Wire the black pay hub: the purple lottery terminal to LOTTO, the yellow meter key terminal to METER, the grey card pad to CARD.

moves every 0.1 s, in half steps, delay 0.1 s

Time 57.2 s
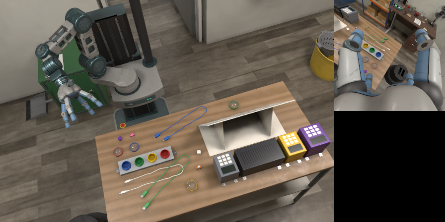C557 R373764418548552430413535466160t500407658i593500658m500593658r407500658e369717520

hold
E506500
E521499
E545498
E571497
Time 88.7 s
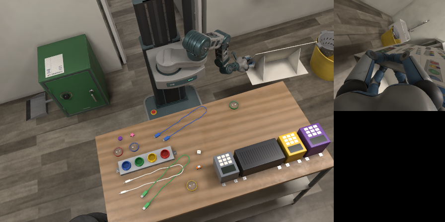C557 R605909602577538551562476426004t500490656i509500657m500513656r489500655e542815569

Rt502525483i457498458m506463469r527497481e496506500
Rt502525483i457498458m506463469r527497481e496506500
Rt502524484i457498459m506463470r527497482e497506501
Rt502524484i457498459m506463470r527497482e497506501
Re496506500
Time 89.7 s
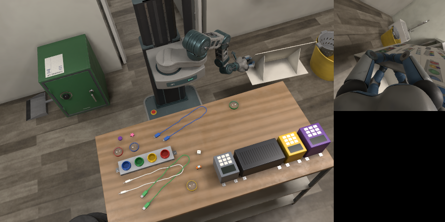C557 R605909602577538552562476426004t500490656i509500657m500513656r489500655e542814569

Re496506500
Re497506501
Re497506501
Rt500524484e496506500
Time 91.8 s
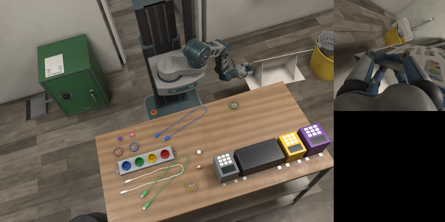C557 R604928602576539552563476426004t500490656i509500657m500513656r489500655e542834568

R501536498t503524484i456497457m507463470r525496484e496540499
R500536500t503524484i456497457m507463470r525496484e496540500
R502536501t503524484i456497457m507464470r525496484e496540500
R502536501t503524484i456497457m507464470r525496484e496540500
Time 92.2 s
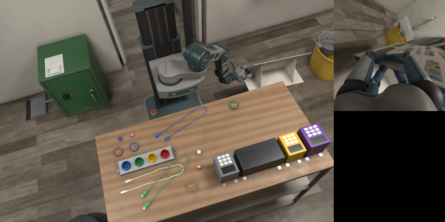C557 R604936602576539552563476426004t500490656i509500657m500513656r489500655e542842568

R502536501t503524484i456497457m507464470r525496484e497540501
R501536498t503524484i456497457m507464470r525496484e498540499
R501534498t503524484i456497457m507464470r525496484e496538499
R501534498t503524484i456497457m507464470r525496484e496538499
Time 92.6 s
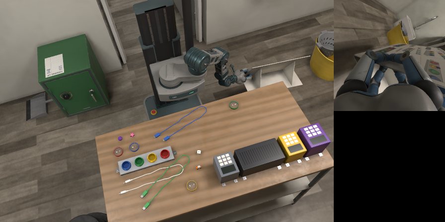C557 R604944602576539552563476426004t500490656i509500657m500513656r489500655e542850568

R503534499t503524484i456497457m507464470r525496484e496540499
R503536499t503524484i456497457m507464470r524496484e496540499
R501536498t503524484i456497457m507464470r524496484e496540499
R500536500t503524484i456497457m507464470r524496485e496540500
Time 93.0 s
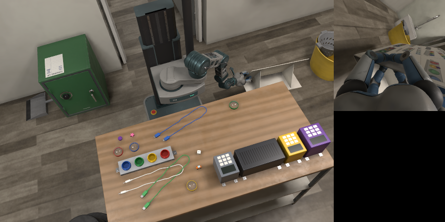C557 R605952602576539552562476426004t500490656i509500657m500513656r489500655e542857568

R500536500t503524484i456497457m507464470r524496485e496540500
R502534501t503524484i456497457m507464470r524496485e497538501
R503528499t503524484i456497457m507464470r524496485e496534505
R503518499t503524484i456497457m507464470r524496485e499524508
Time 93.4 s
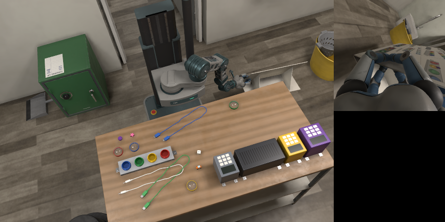C557 R604960602576539552563476426004t500490656i509500657m500513656r489500655e542865568

Rt503524484i456497456m508464470r524496485e500514506
Rt503524484i456497456m508464470r524495485
R500500500t503524484i456497456m508464470r524495485
Rt503524484i456497456m508464470r524495485
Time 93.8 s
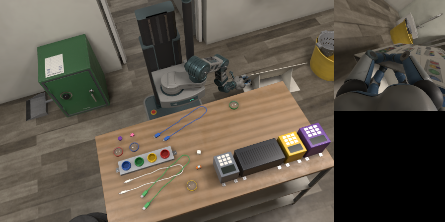C557 R605962602577538552562476426004t500490656i509500657m500513656r489500655e543868569

Rt503524484i456497456m508464470r524495485
Rt503524484i456497456m508464470r524495485
R501502498t503524484i456497456m508464470r523495485
R501508498t503524484i456497456m508464470r523495485e501510498
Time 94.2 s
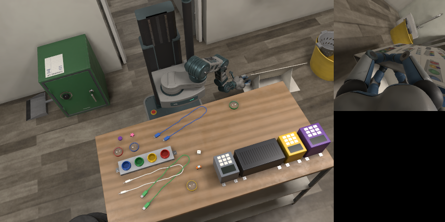C557 R605962602577538552562476426004t500490656i509500657m500513656r489500655e543868569

R503518499t503524484i456497456m508464470r523495485e501520498
R502530501t503524484i456497456m508464470r523495485e497532497
R501540498t503524484i456497456m508464470r523495485e494542493
R501548498t503524484i456497456m508464470r523495486e498550495
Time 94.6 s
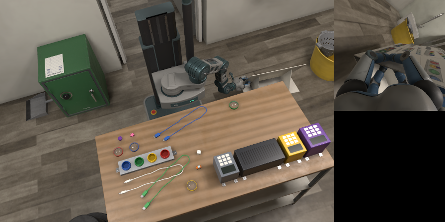C557 R604968602576539552562476426004t500490656i509500657m500513656r489500655e543871568

R502550501t503524484i456497456m508464470r523495486e503550499
R502548501t503524484i456497456m508464470r523495486e499550502
R500546500t503524484i456497456m508464470r523495486e496550500
R501544498t503524484i456497456m508464470r523495486e492550499
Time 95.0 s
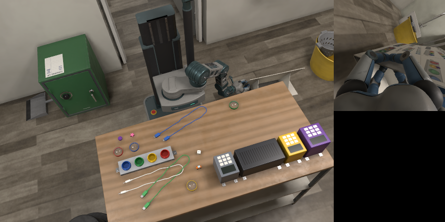C557 R605978602576539552563476426004t500490656i509500657m500513656r489500655e544881568

R502546501t503524484i456497456m508464470r523495486e496550499
R503546499t503524484i456497456m508464470r523495486e496550499
R501546498t503524484i456497456m508464470r523495486e494550500
R500544500t503524484i456497455m508464470r523495486e490550498
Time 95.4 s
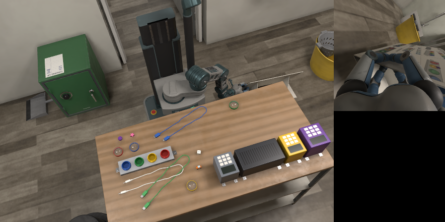C557 R605988602576539552563476426004t500490656i509500657m500513656r489500655e544891568

R502546501t503524484i456497455m508464470r523495486e496550500
R503546499t503524484i456497455m508464470r523495486e496550500
R501548498t503524484i456497455m508464470r522495486e496550499
R501546498t503524484i456497455m508464470r522495486e496550499
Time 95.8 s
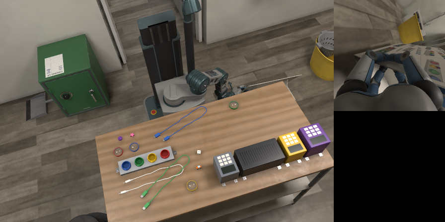C557 R605998602576539552563476426004t500490656i509500657m500513656r489500655e544901568

R500546500t503524485i456497456m508464471r522495487e494550500
R500546500t503524485i456497456m508464471r522495487e492550499
R503546499t503524484i456497455m508464470r522495486e492550499
R503544499t503524484i456497455m508464470r522495486e490550498
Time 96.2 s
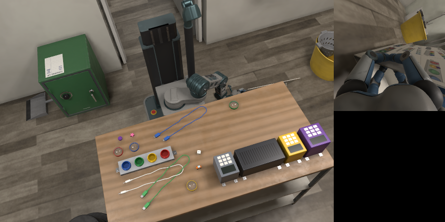C557 R604999602576539552563476426004t500490656i509500657m500513656r489500655e544911568

R502538501t503524484i456497455m508464470r522495486e489546502
R500530500t503524484i456497455m508464470r522495487e493538508
R500520500t503524484i456497455m509464470r522495487e495526507
Rt503524484i456496455m509464470r522495487e496514500
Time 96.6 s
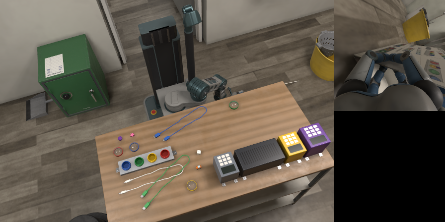C557 R604999602576539552562476426004t500490656i509500657m500513656r489500655e543920568

Rt503524484i456496455m509464470r522495487
Rt503524484i456496455m509464470r522495487
Rt503524484i455496455m509464470r522495487
R503500499t503524484i455496455m509464470r522495487
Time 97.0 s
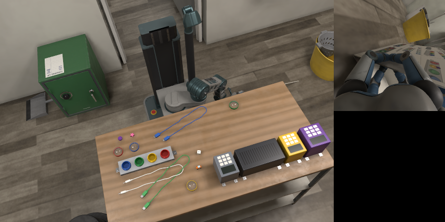C557 R604999602576539552562476426004t500490656i509500657m500513656r489500655e543921569

Rt503524484i455496455m509464470r522495487
R503506499t503524484i455496455m509464470r522495487e506506496
R503518499t503524484i455496455m509464470r521494487e532504485
Rt503524484i455496455m509464470r521494487e543504472
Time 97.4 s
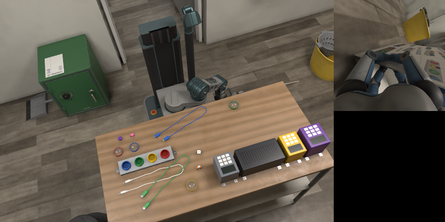C557 R605999602576539552562476426004t500490656i509500657m500513656r489500655e544921569

R503502499t503524484i455496455m509464471r521494487
Rt503524484i455496455m509464471r521494487
Rt503524485i455496455m509464471r521494488
R500498500t503524485i455496455m509464471r521494488
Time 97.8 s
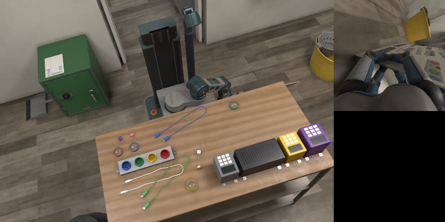C557 R605999601577538551562475426004t500490656i509500657m500513656r489500655e550922565

Rt503524485i455496455m509464471r521494488
R500504500t503524484i455496455m509464471r521494488
R500514500t503524484i455496455m509464471r521494488e500514500
R500518500t503524484i455496455m509464471r521494488e501520498
